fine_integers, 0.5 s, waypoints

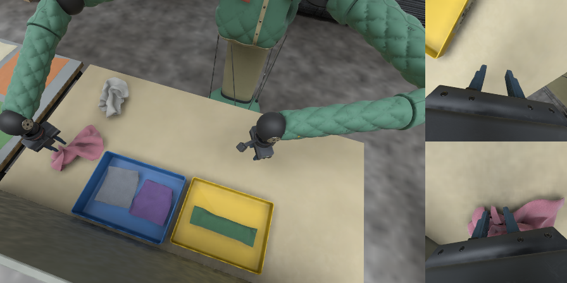R 888 -627 39, 0 0 -100, -96 27 0, 31. L 681 181 145, 0 0 -100, -87 -49 0, 42. Base. Camera 988 84 847, -39 -9 -92, -31 95 4
88831,-62677,3885,18956,-25007,0,3129,68081,18113,14468,27124,-15832,-1,4178,0,0,0

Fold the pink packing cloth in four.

88772,-62605,1712,18988,-24991,33,2829,68084,18066,14502,27123,-15832,5,4178,-7,-4,-7
